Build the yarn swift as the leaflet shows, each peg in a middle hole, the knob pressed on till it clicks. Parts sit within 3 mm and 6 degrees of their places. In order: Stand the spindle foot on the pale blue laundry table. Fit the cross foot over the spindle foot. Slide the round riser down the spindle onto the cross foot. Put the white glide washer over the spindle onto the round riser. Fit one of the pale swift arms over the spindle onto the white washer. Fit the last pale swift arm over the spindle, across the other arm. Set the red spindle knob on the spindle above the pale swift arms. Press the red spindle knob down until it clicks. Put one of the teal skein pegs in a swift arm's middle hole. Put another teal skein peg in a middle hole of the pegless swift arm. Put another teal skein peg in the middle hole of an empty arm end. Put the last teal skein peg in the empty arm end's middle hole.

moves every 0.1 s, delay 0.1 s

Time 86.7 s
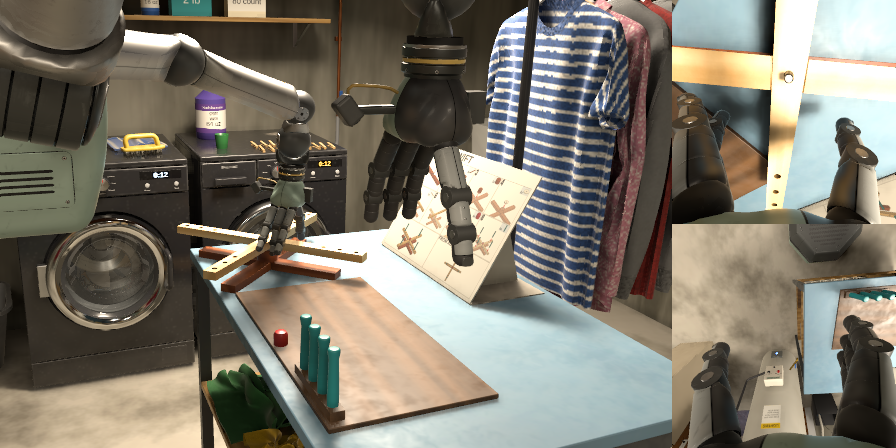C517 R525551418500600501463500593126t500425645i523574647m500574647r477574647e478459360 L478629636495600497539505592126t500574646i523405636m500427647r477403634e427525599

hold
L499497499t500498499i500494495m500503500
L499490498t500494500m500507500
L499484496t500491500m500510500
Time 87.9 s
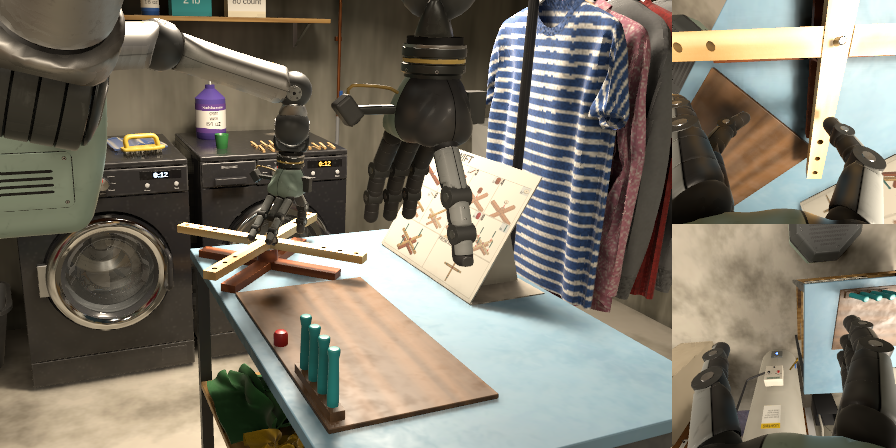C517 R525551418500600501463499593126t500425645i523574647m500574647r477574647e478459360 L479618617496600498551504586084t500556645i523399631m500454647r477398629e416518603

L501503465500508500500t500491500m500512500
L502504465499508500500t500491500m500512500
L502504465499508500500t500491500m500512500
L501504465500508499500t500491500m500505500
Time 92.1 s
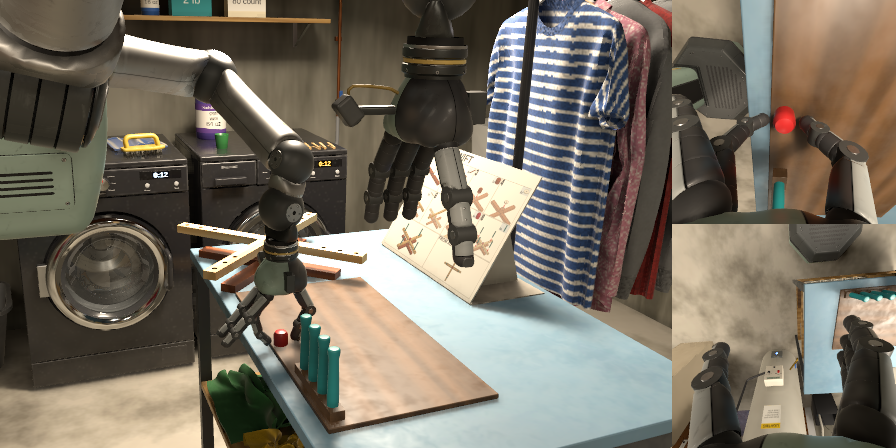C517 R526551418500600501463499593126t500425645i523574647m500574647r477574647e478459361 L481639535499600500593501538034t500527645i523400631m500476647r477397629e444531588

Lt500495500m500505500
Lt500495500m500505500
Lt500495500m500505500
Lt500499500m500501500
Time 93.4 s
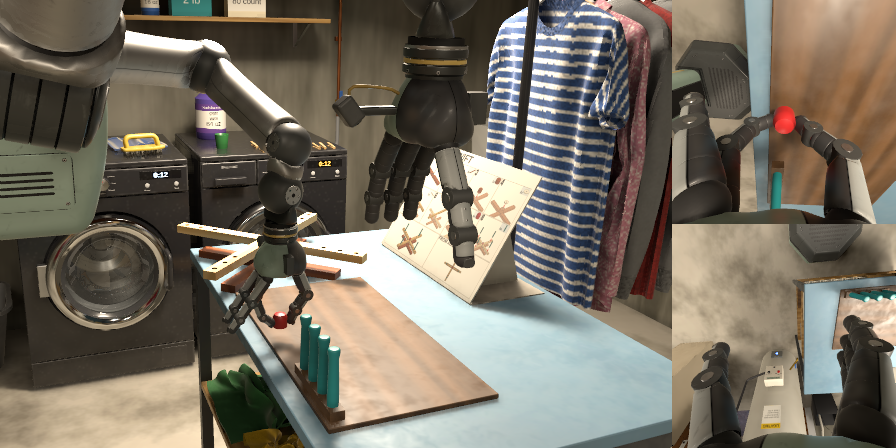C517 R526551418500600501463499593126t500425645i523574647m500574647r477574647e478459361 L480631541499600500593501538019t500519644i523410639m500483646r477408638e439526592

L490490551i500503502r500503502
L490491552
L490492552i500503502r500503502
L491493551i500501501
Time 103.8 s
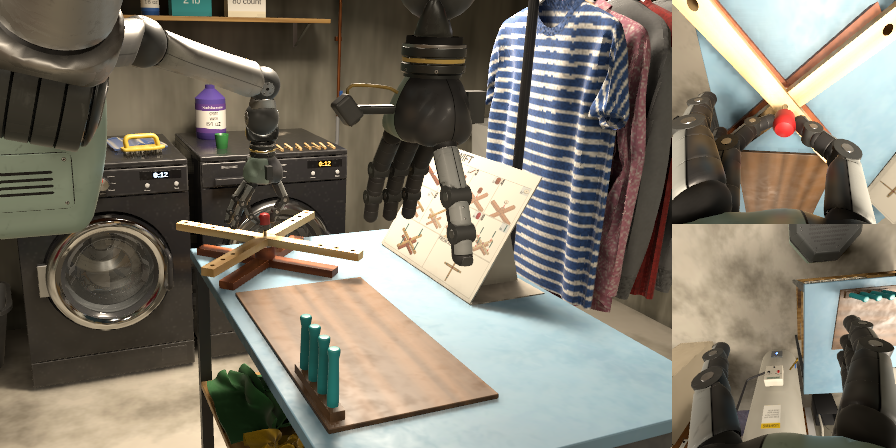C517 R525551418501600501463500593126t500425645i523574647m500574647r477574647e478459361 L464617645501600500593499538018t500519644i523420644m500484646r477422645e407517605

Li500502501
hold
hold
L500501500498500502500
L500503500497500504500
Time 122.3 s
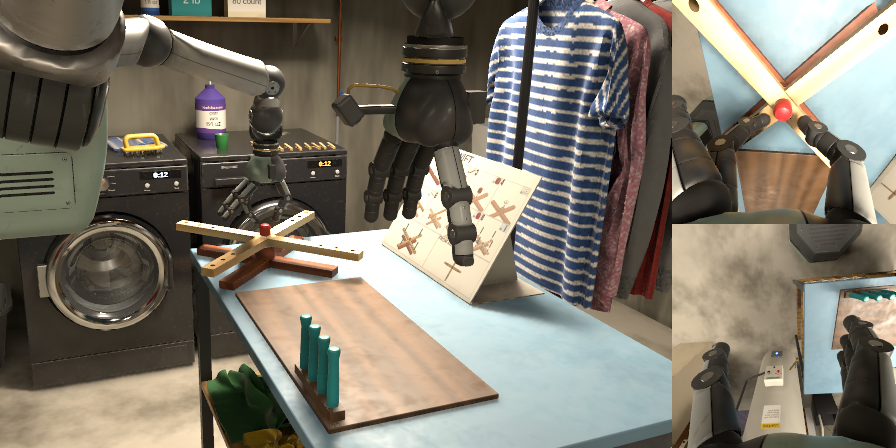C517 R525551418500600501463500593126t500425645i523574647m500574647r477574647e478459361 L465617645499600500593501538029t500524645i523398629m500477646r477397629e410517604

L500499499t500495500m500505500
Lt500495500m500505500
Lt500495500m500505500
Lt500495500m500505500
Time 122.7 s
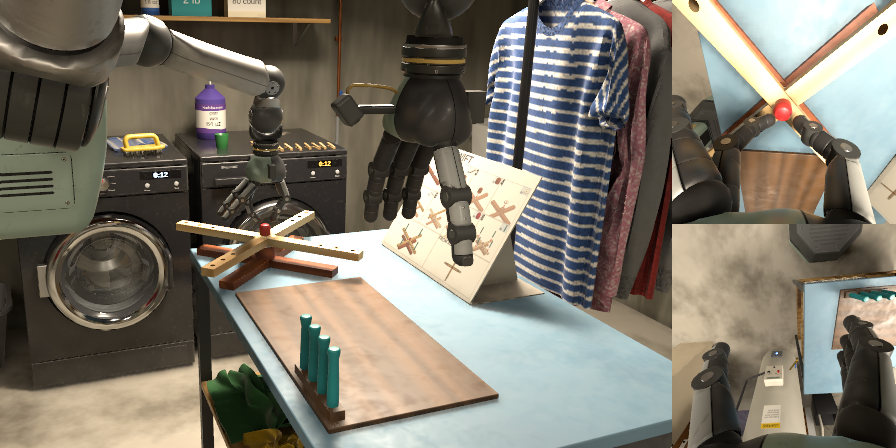C517 R525551418500600501463500593126t500425645i523574647m500574647r477574647e478459361 L465617645499600500593501538018t500519645i523398629m500483647r477397629e410517604

Lt500495500m500505500
Lt500495500m500505500
Lt500495500m500505500
Lt500495500m500505500
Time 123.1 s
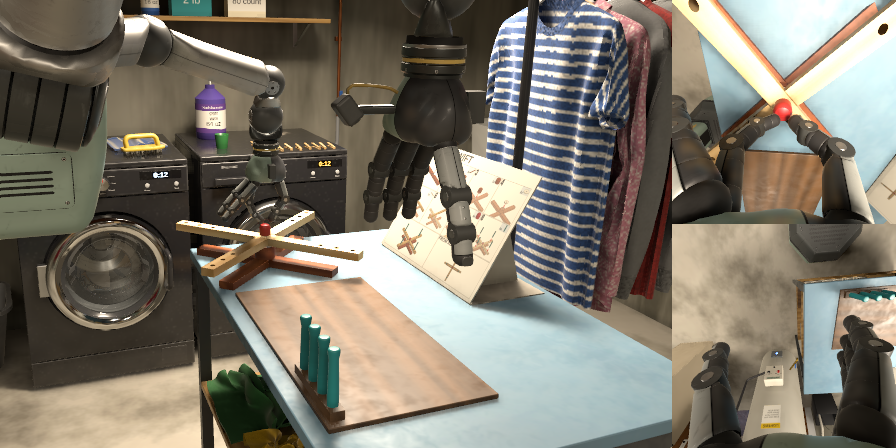C517 R525551418500600501463500593126t500425645i523574647m500574647r477574647e478459361 L465617645499600500593501538007t500513645i523398629m500489647r477397629e410517604

Lt500495500m500505500
Lt500495500m500505500
Lt500497499m500506498
Lt500488495i500504504m500518491r500503502
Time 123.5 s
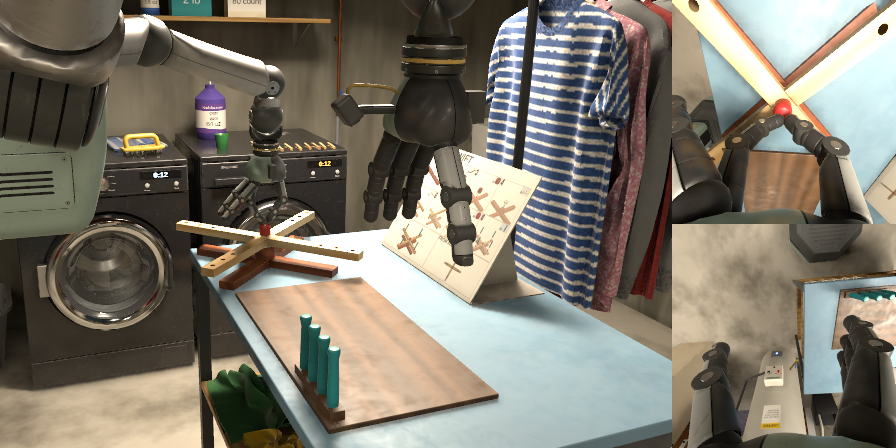C517 R525551418500600501463500593126t500425645i523574647m500574647r477574647e478459361 L465617645499600500593501538000t500508645i523398629m500493647r477397629e410517604

L500499499t500493497i500506505m500511495r500507506
Lt500496499m500506498
L500499499t500497499i500506505m500505498r500506505
L500499499i500506504m500505498
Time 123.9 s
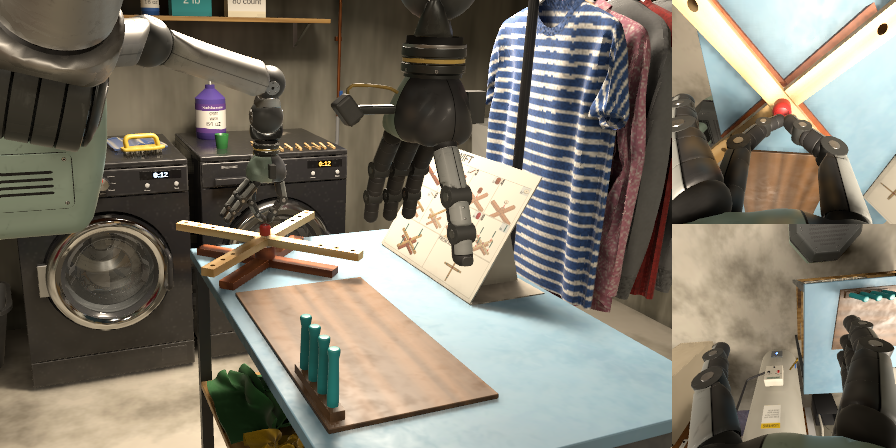C517 R525551418500600501463500593126t500425645i523574647m500574647r477574647e478459361 L465617645499600500593501538000t500508645i523403634m500494647r477403634e410517604

L500499499t500497498r500502501
L500498499i500501501
L500498499i500502501r500501500
Lt500497498r500503502
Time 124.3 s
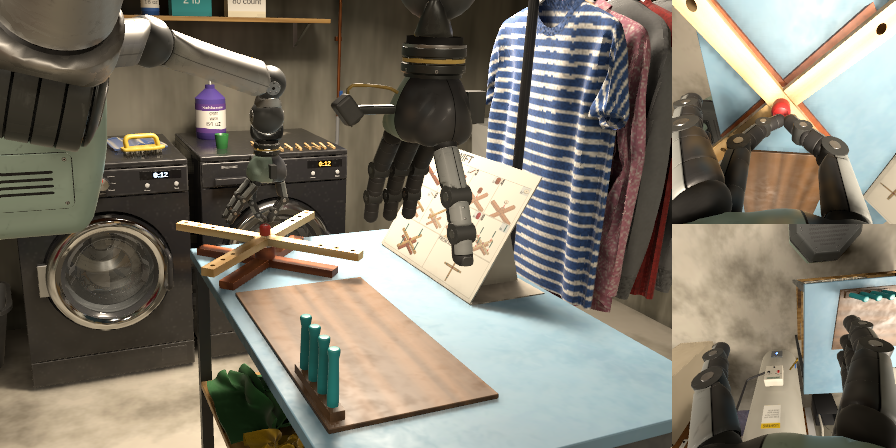C517 R525551418500600501463500593126t500425645i523574647m500574647r477574647e478459361 L465617645499600500593501538000t500508645i523407637m500494647r477406636e410517604

L500499499i500500499m500505498
Li500501500m500504498
Lt500497499i500499500
L499499499i500501501
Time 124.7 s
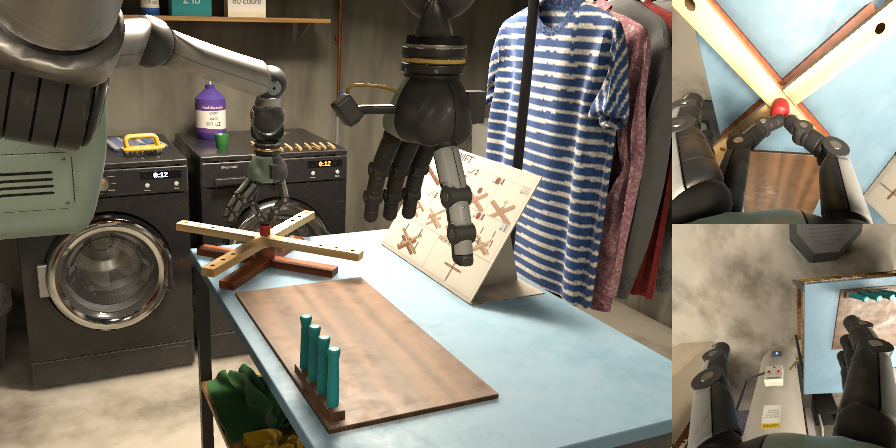C517 R525551418500600501463500593126t500425645i523574647m500574647r477574647e478459361 L466617645499600500593501538000t500508645i523409638m500494647r477409638e411517604

L499501499t500498499m500504498
L499503499
L499505499
L499507499
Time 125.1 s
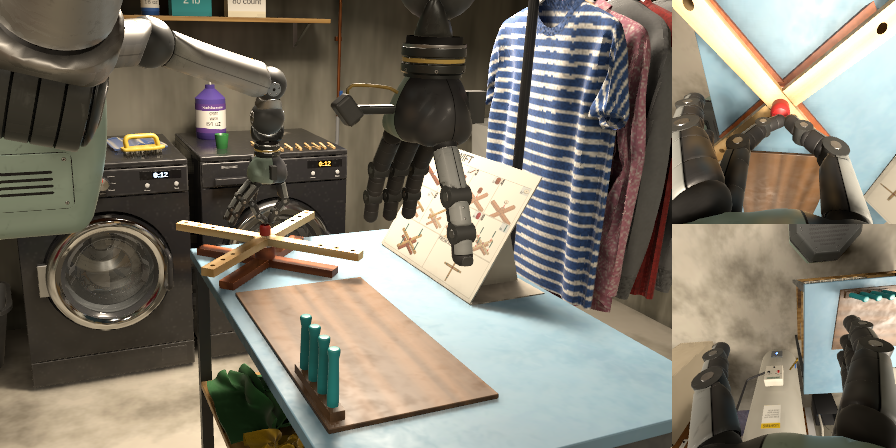C517 R525551418501600501463499593126t500425645i523574647m500574647r477574647e478459361 L466618645499600500593501538000t500509645i523410639m500495646r477409638e411517604

L499509499
L499511500m500502500
L499512500
L499514500t500497498m500501501
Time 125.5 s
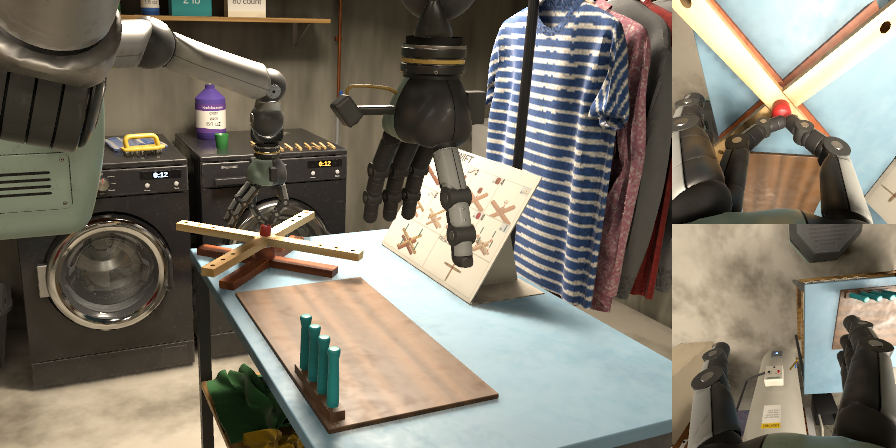C517 R525551417501600501463499593126t500425645i523574647m500574647r477574647e478459361 L466618645499600500592500538000t500510645i523410639m500496644r477409638e412518604

L499515501t500498498
L499516501t500493497i500499499m500506499r500499499
Lt500483492m500519492r500501500
L500515501t500474486i500503502m500530483r500504502
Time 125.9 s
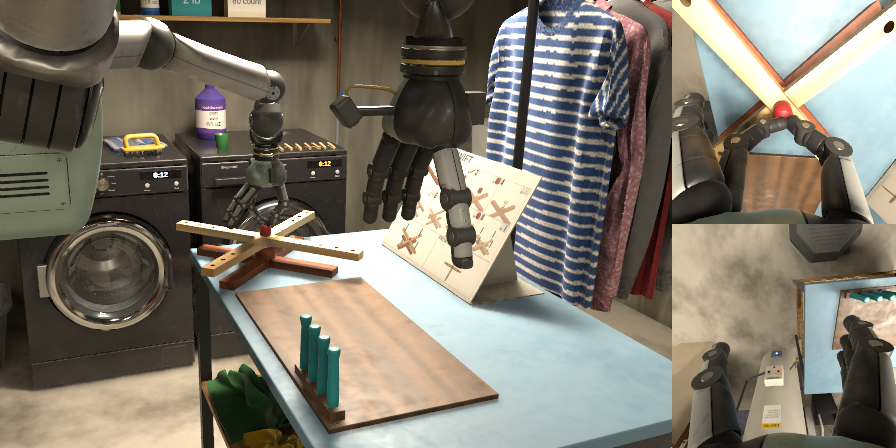C517 R525551417501600501463499593126t500425645i523574647m500574647r477574647e479459361 L465619645500600501592500538000t500510644i523410638m500497641r477409638e412518604

Li500506504m500531482r500507504
Lt500476487i500507504m500529485
L499513501i500507504r500505503
L499509501t500500501i500483488m500493506r500483488
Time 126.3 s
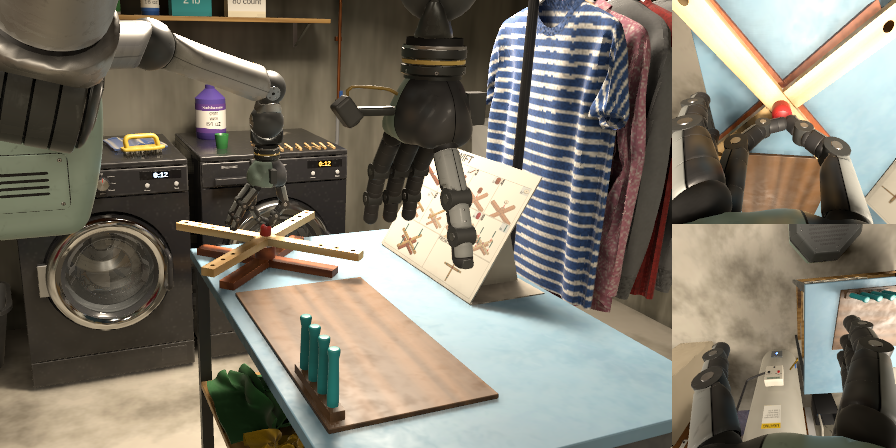C517 R525551417501600501463499593126t500425645i523574647m500574647r477574647e479459361 L466619645500600501592500538000t500508644i523415642m500498641r477415641e412519604

L499503501t500498501m500495506
L499499500t500497501m500496505
L498496500
L497496499m500500502
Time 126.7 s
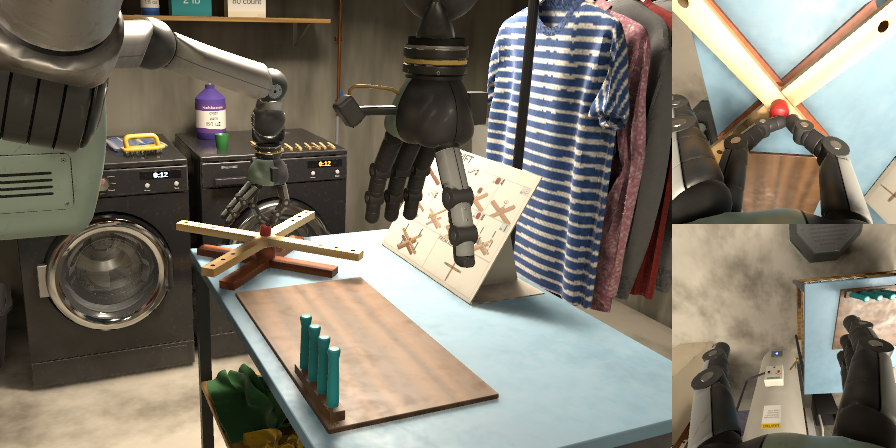C517 R526551418500600501463500593126t500425645i523574647m500574647r477574647e479459361 L466618645499600500593500538000t500510646i523398630m500495645r477399630e412518604

Lt500493497m500505498
Lt500483491i500503502m500520489r500504504
Lt500474485i500506505m500532479r500506505
Lt500473484i500509507m500534477
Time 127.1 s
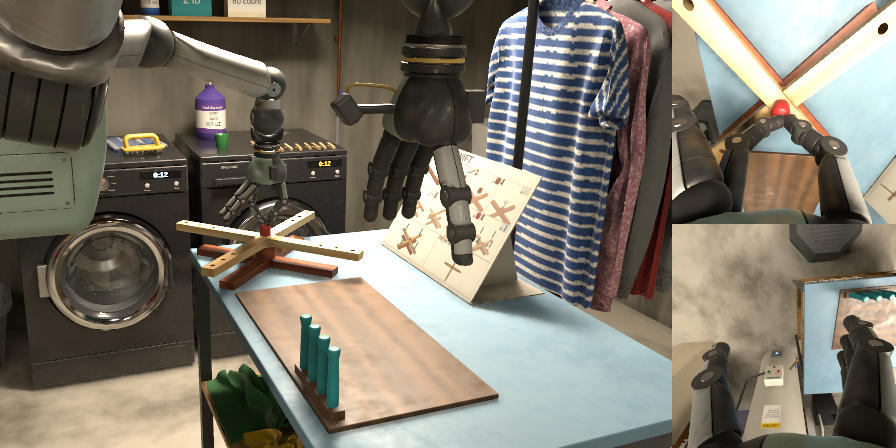C517 R525551418501600501463500593126t500425645i523574647m500574647r477574647e478459361 L466618645499600500593501538000t500507645i523400631m500495645r477399630e411517604

Lt500475484i500506505m500532477r500505504
Lt500485489i500501500m500522485r500501501
Lt500505497i500493495m500499497r500496497
Lt500519500m500480502r500494495
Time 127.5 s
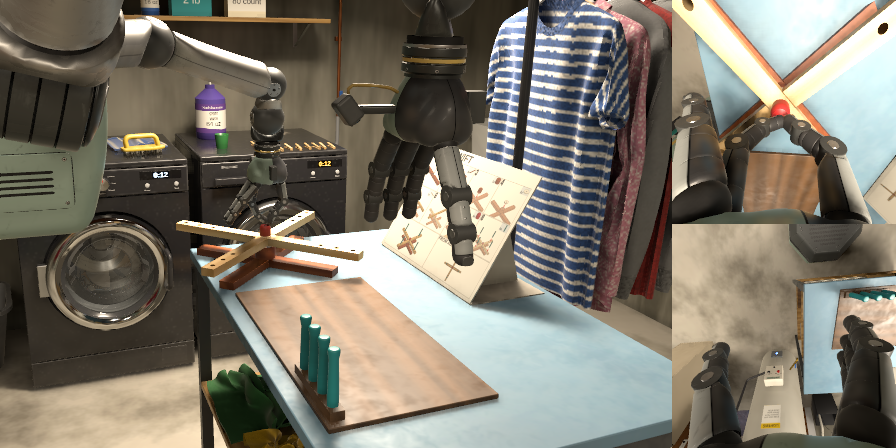C517 R526551418500600501463500593126t500425645i523574647m500574647r477574647e478459361 L466618645499600500593501538000t500507644i523409639m500495644r477404635e411517604

Lt500522501m500476503r500494495
Lm500479503
Li500496497m500490501
Lt500505500i500496497m500497500
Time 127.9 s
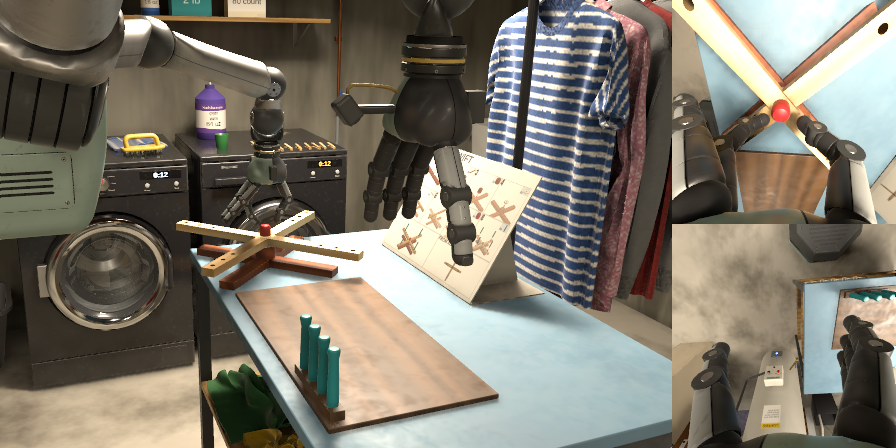C517 R525551418501600501463500593126t500425645i523574647m500574647r477574647e478459361 L466618645499600500593501538034t500526645i523403635m500474647r477397629e411517604

Li500496497
L497504498t500499500i500496496m500501500
L495509497t500499500
L495511497
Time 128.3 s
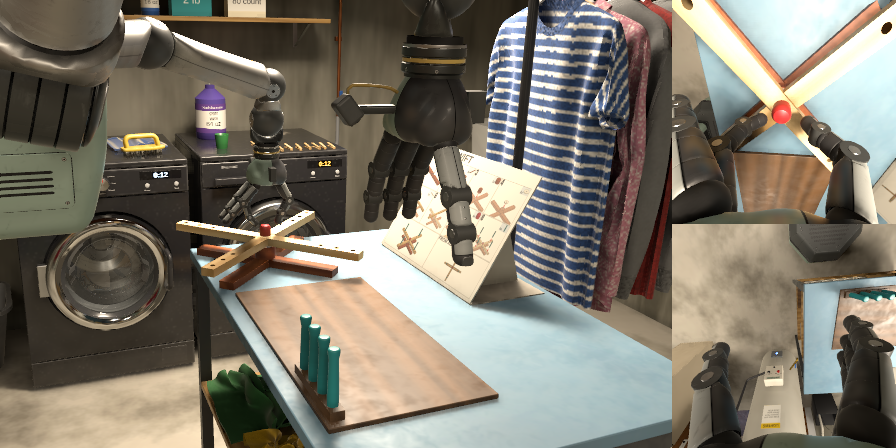C517 R525551418500600501463500593126t500425645i523574647m500574647r477574647e478459361 L465619645499600500593501538038t500528645i523400631m500473647r477397629e411518604

L498511498
L499507499t500499500m500501500
hold
L500499499
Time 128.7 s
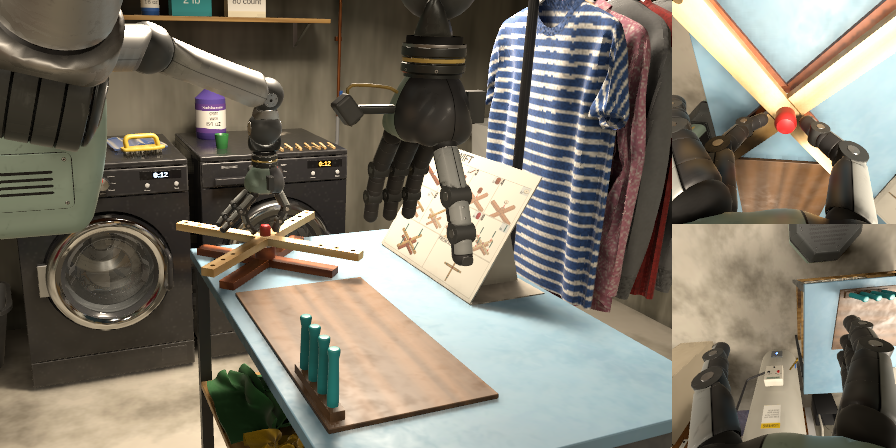C517 R525551418500600501463500593126t500425645i523574647m500574647r477574647e478459361 L464623645499600500593501538036t500528645i523398629m500474647r477397629e410520604

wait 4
L500498499
hold
hold
hold
Lt500497500m500503500
L499499498t500495500m500505500
L498499498
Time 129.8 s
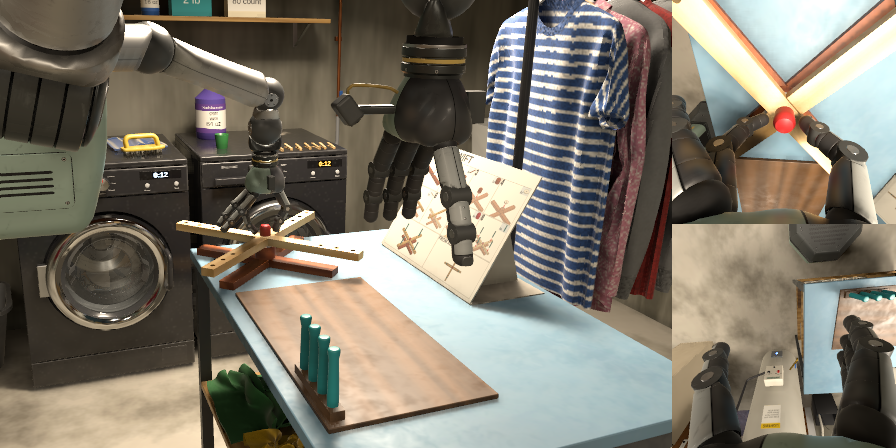C517 R525551418500600501463500593126t500425645i523574647m500574647r477574647e478459361 L464623645499600500593501538033t500526645i523398629m500475647r477397629e411520604

Lt500495500m500505500
Lt500495500m500505500
Lt500501500m500505500
Lt500501500m500505500
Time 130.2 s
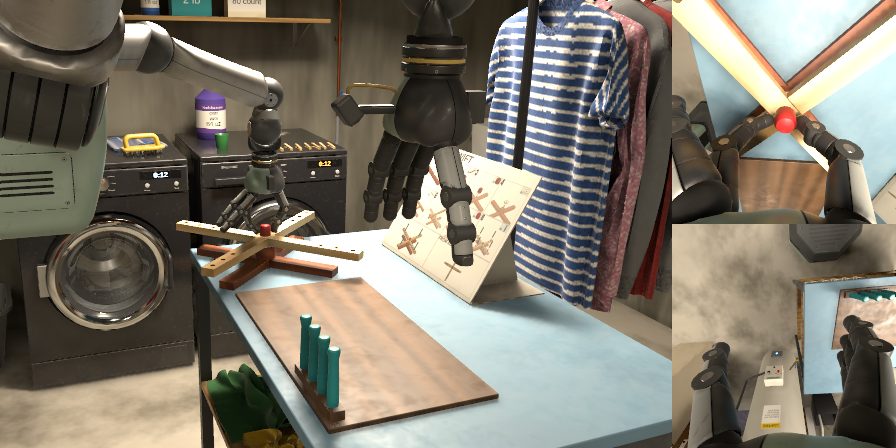C517 R525551418500600501463500593126t500425645i523574647m500574647r477574647e478459361 L464623645499600500593501538024t500522645i523398629m500481647r477397629e410520604

Lt500497499m500503499
Lt500493498i500503503m500506497r500502502
R499499499 Lt500489497i500505505m500511496r500506505
Lt500489497i500506505m500511496r500508506
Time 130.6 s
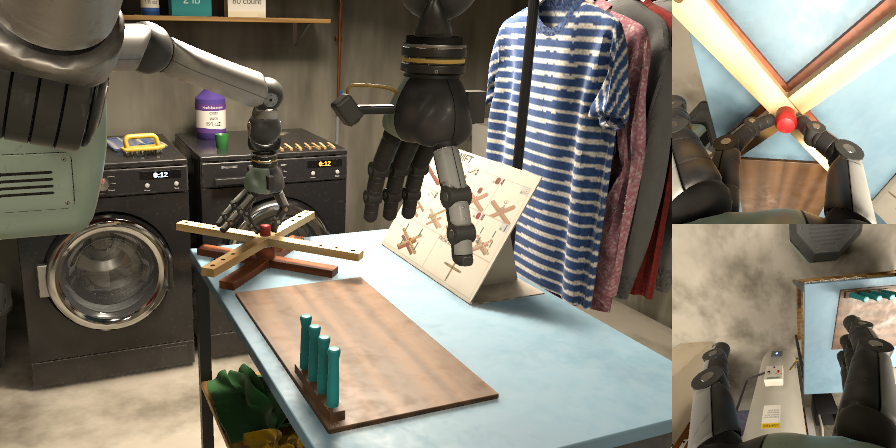C517 R525551418500600501463500593126t500425645i523574647m500574647r477574647e478459361 L464623645499600500593501538022t500523645i523398630m500483646r477398630e410520604

Li500506505r500507506
Li500506505m500512496r500506505
Lt500491497i500507505r500507505
hold
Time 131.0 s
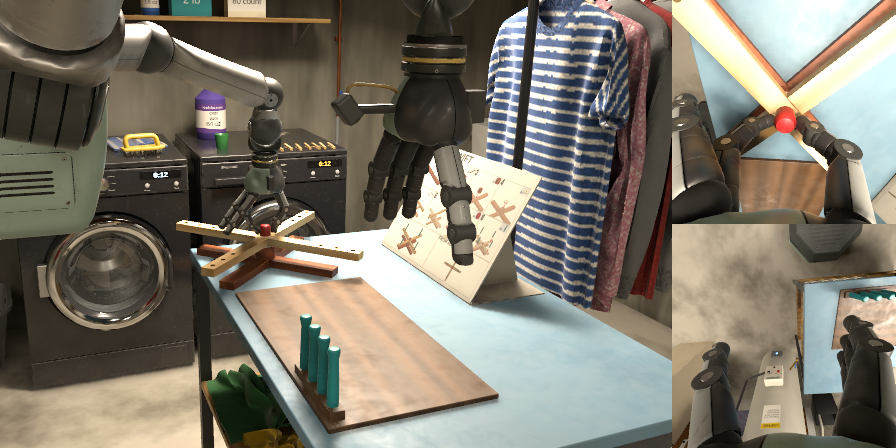C517 R525551418500600501463500593126t500425645i523574647m500574647r477574647e478459361 L464623645499600500593501538021t500521645i523405636m500483646r477406636e410520604

Li500505504
Li500506503r500505503
hold
Li500504502r500505503
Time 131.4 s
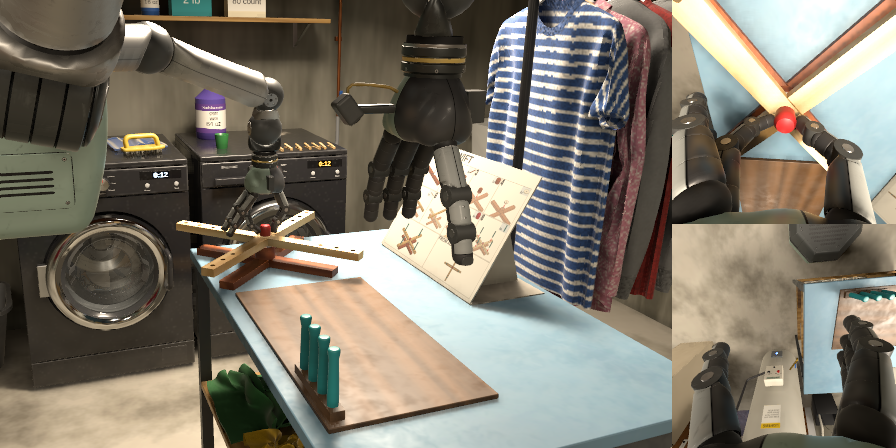C517 R525551418500600501463500593126t500425645i523574647m500574647r477574647e478459361 L464623645499600500593501538021t500521645i523413641m500483646r477413641e410520604

Li500505503
Li500506503
L499498499
L499497499
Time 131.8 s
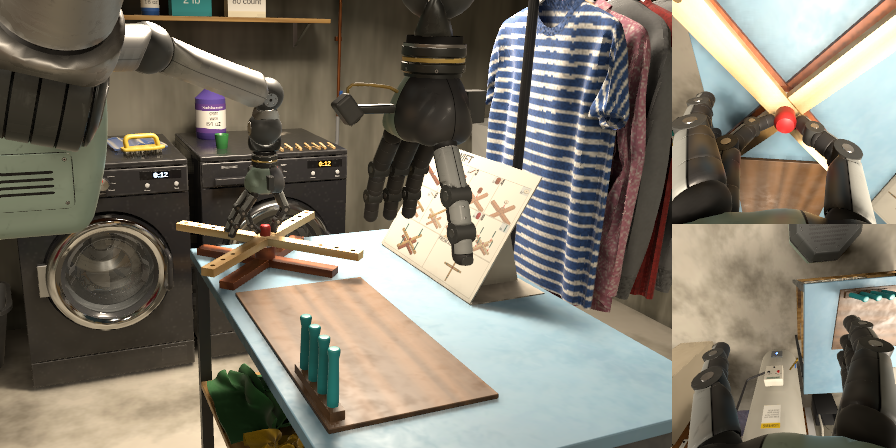C517 R525551418500600501463500593126t500425645i523574647m500574647r477574647e478459361 L464623645499600500593501538021t500521645i523419644m500483646r477416643e410520604

L499496499
L499496499i500502501r500501501
L500495499
hold
L500496498r500498499
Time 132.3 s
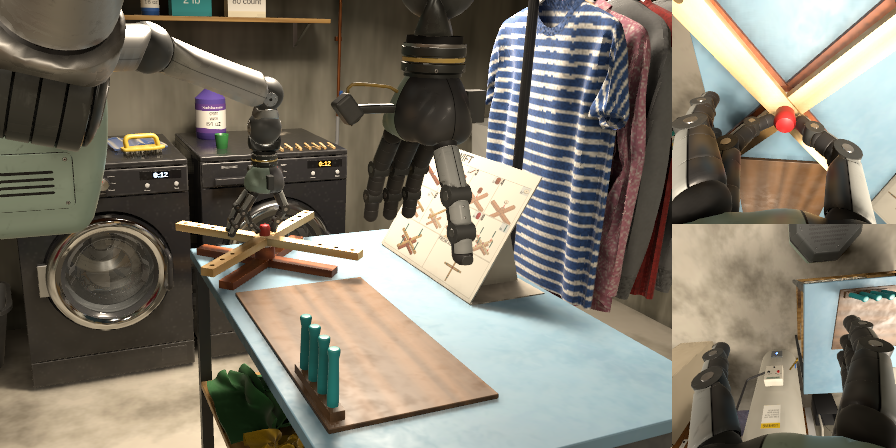C517 R525551418500600501463500593126t500425645i523574647m500574647r477574647e478459361 L464623645499600500593501538021t500521645i523422645m500482647r477416643e410519604

Lr500496498
hold
Lt500495499m500507498r500499499
Lt500499500m500501500r500502501
Lt500501500m500499500
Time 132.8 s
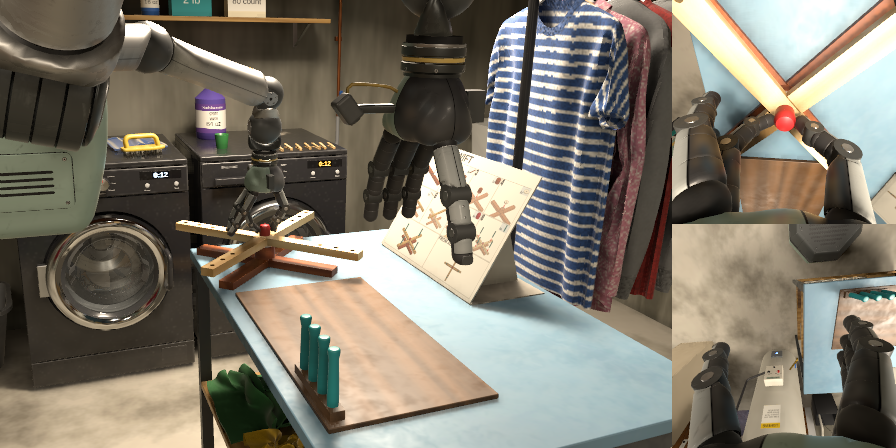C517 R525551418501600501463500593126t500425645i523574647m500574647r477574647e478459361 L464623645499600500593501538021t500521645i523423645m500482647r477414642e410519604

hold
Lt500501499m500499499
Lt500502500
Lt500505500m500496500
Lt500505500i500488493m500495500r500492495
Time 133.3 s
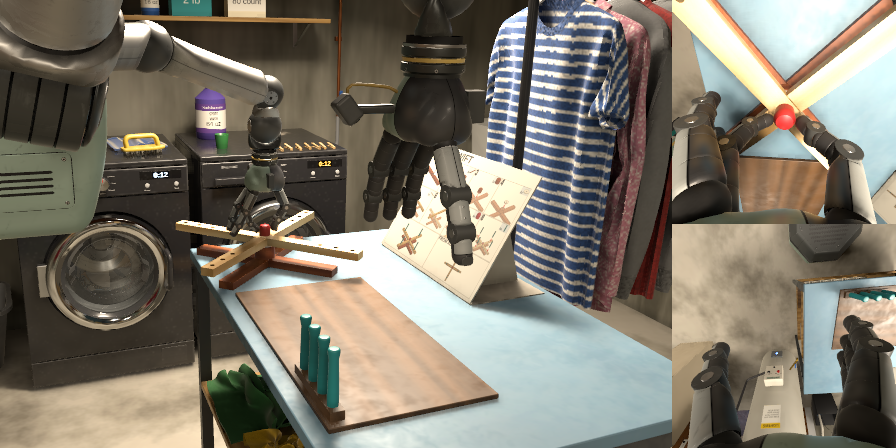C517 R525551418500600501463500593126t500425645i523574647m500574647r477574647e478459361 L464622645499600500593501538025t500523645i523423645m500480647r477419645e410519604

Lt500503500i500482489r500485490
Li500481488
L499494498i500485490r500483487
L500485497i500490493
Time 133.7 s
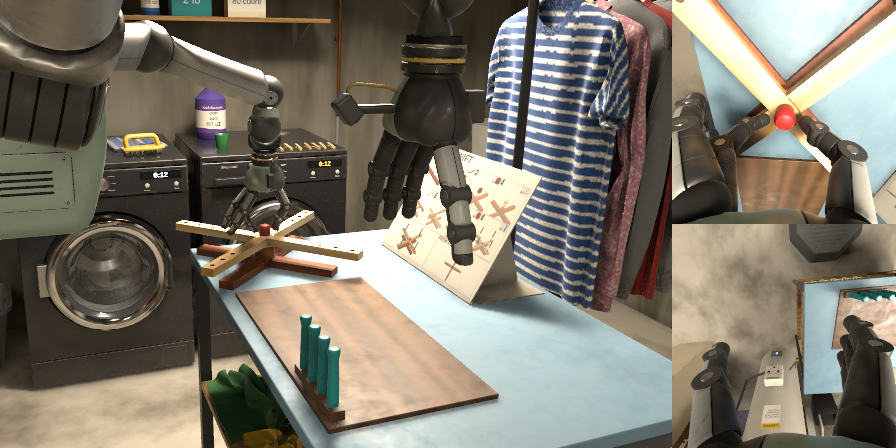C517 R525551418500600501463500593126t500425645i523574647m500574647r477574647e478459361 L464622645499600500593501538034t500527645i523408637m500476647r477411640e410519604

L502479488
L506478471i500498498
L509483457i500499499r500494495
L511489451r500494495
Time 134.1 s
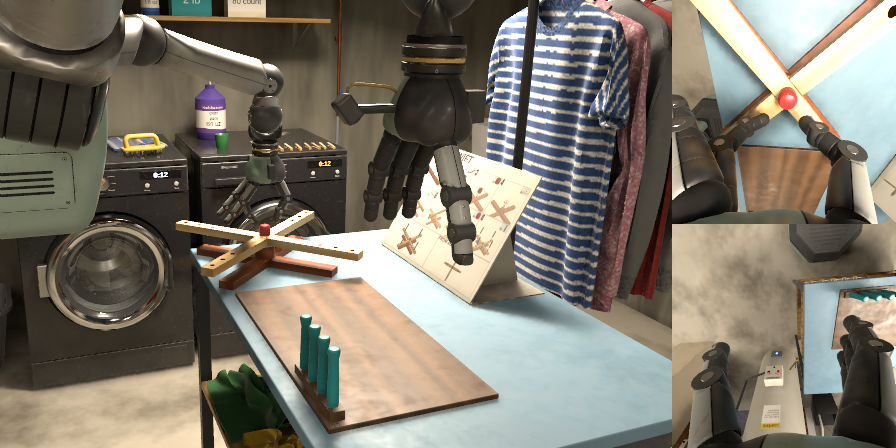C517 R525551418500600501463500593126t500425645i523574647m500574647r477574647e478459361 L466615639499600500593500538034t500527645i523398630m500475647r477404635e405516605

L512494450500500500500i500497497
L513497448i500497497r500497497
L512499449e506497500
L512499448r500499499e511496499
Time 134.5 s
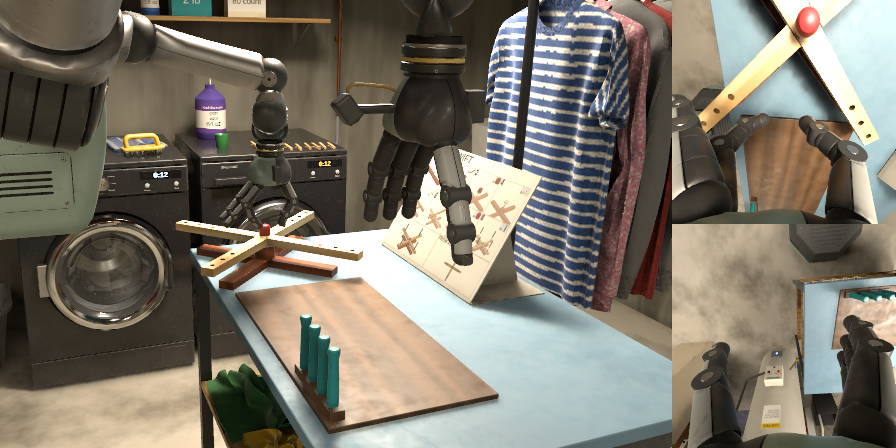C517 R525551418500600501463500593126t500425645i523574647m500574647r477574647e478459361 L470612617500600501593500538034t500527645i523399631m500475647r477398630e402515606

L512498449r500497497
L512498450
L512499449
L512500449
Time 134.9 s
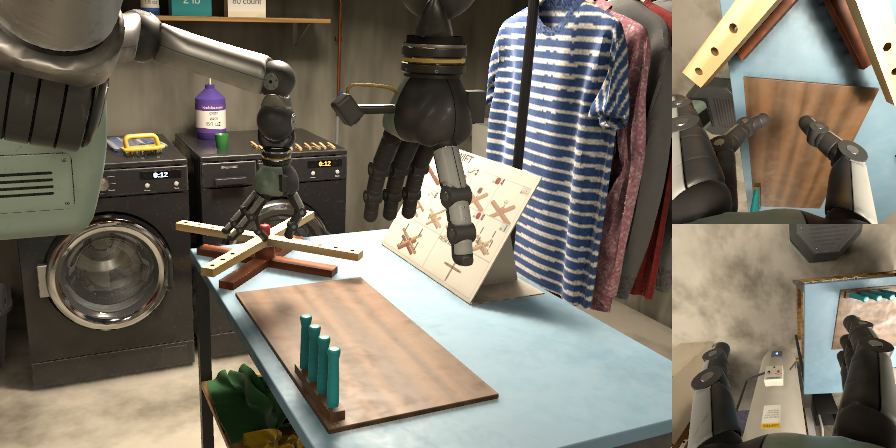C517 R525551418500600501463500593126t500425645i523574647m500574647r477574647e478459361 L475611594500600501593500538034t500527645i523399631m500475647r477400631e408514605

L513499449e530494493
L512498449e533488491
L511498449e534492489
L512499448
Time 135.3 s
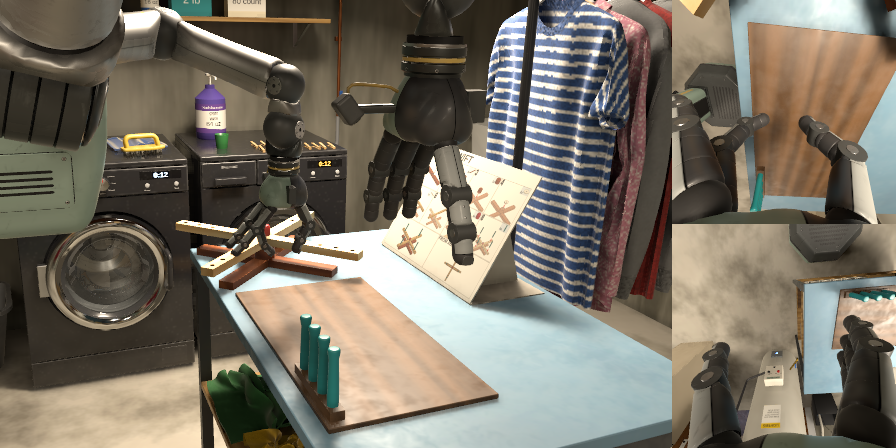C517 R526551418501600501463500593126t500425645i523574647m500574647r477574647e478459361 L480611572499600501593500538034t500527645i523399631m500475647r477400631e420512602

L512499449
L512498450e539492481
L511499449e541490476
L511498449e539496475
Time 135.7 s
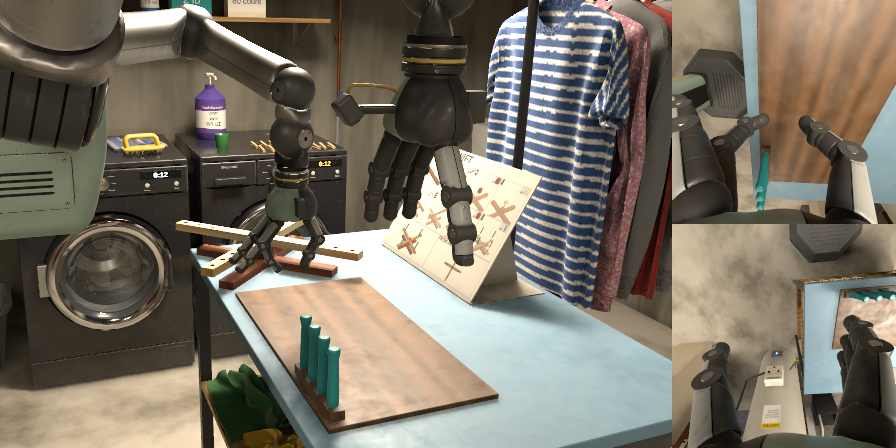C517 R526551418501600501463500593126t500425645i523574647m500574647r477574647e478459361 L485611547499600501593501538034t500527645i523399631m500475647r477400631e440509591

L511498450e536502475
L512498450e536502472
L512499450e535501469
L511499451e534492464
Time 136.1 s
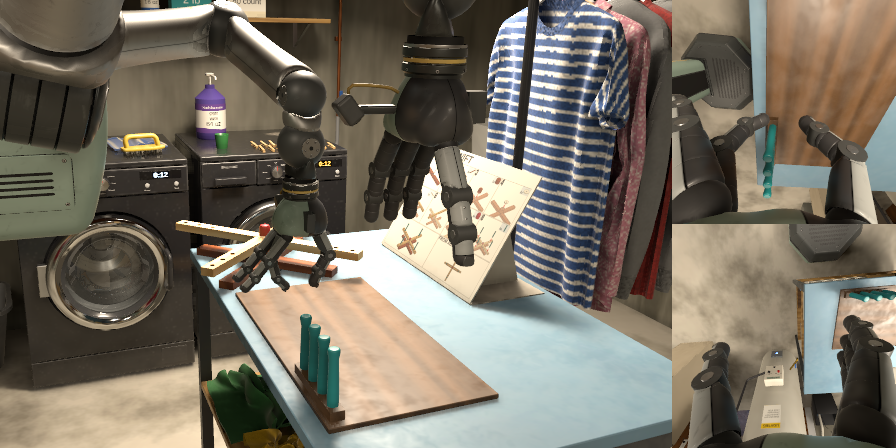C517 R526551418500600501463499593126t500425645i523574647m500574647r477574647e478459361 L489611527499600501593501538034t500527645i523399631m500475647r477400631e452510582

L509499456e529491465
L507499469500500499500e519496475
L503499481
L501499493
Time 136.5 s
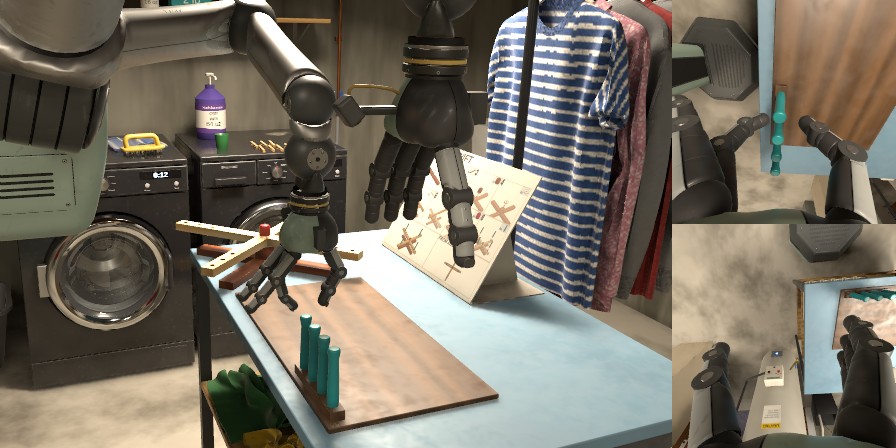C517 R526551417500600501463499593126t500425645i523574647m500574647r477574647e478459361 L493611508499600501593500538034t500527645i523399631m500475647r477400631e464507567

hold
hold
hold
L498499500
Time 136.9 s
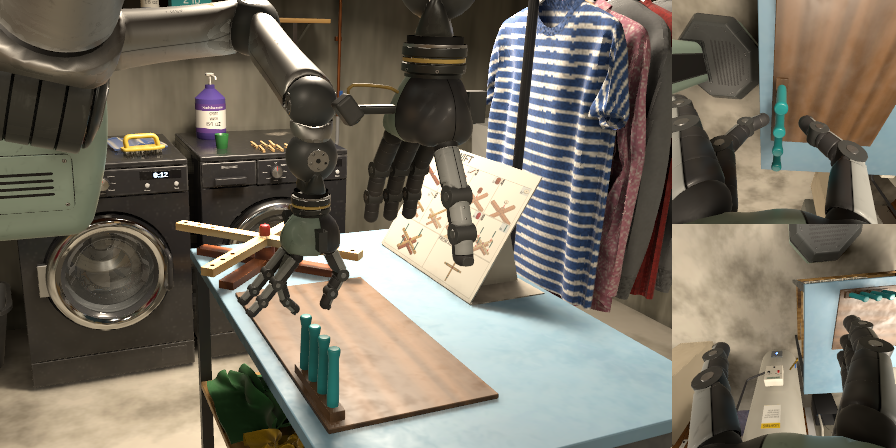C517 R526551418500600501463499593126t500425645i523574647m500574647r477574647e478459361 L494611506500600501593500538034t500527645i523399631m500475647r477400631e465507565

L498500500
L496507502
L494516503
L495523503
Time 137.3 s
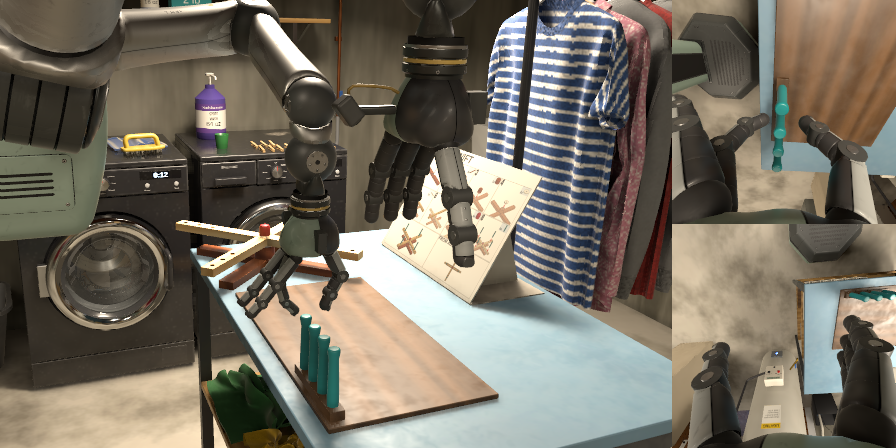C517 R526551418500600501463499593126t500425645i523574647m500574647r477574647e478459361 L493612506500600501593500538034t500527645i523399631m500475647r477400631e465508566

L498529501499500500500
L499530500
L499528501
L499521500
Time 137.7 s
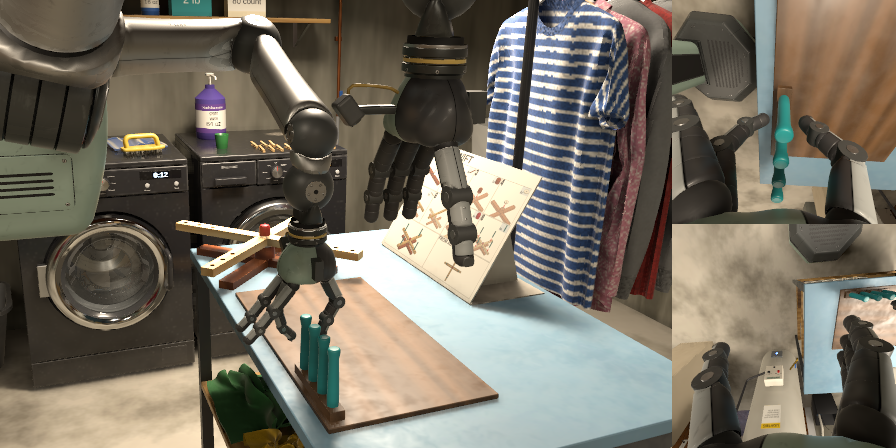C517 R526551418500600501463499593126t500425645i523574647m500574647r477574647e478459361 L493624507499600500593501538034t500527645i523400631m500475647r477400631e466516565

L498513500
L498506500
hold
hold
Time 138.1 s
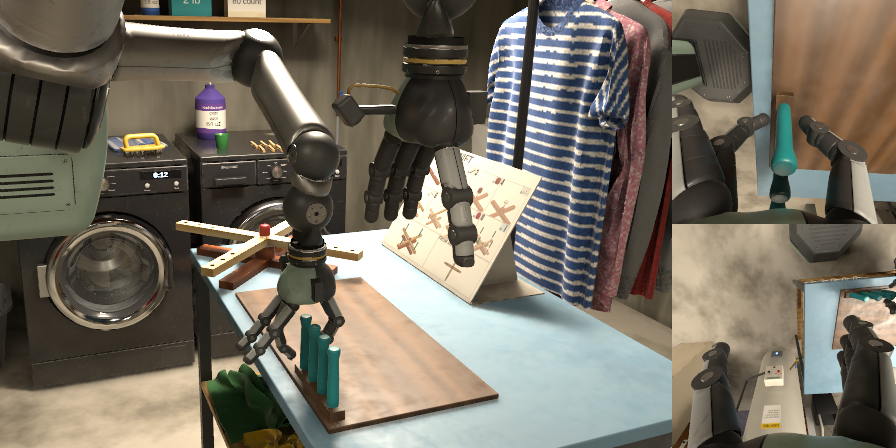C517 R526551418500600501463499593126t500425645i523574647m500574647r477574647e478459361 L493631507499600500593501538034t500527645i523400631m500475647r477400631e467521564

L499499501
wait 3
L498500502
hold
hold
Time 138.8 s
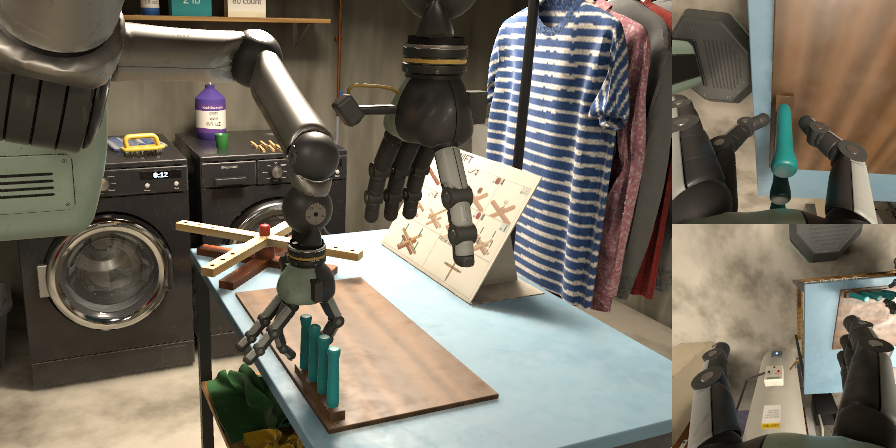C517 R526551418500600501463499593126t500425645i523574647m500574647r477574647e478459361 L492631507499600500593501538034t500527645i523400631m500475647r477400631e466521565

L499499500
hold
Lt500497500i500498498m500503500r500498498
Lt500495500m500505500
hold
Lt500495500m500505500
